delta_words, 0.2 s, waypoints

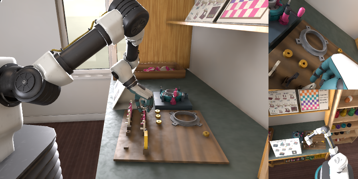R 42 408 837, 0 100 0, 100 1 -9, 11, tips 15 28 124, 16 65 125, 6 44 74, -10 40 66, -22 39 59. Base. Camera 477, -1 34 94, 100 2 0

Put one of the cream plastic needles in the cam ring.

R right 0 close 6t500505500i500497500m500499499r500500499l500500500 B500500500
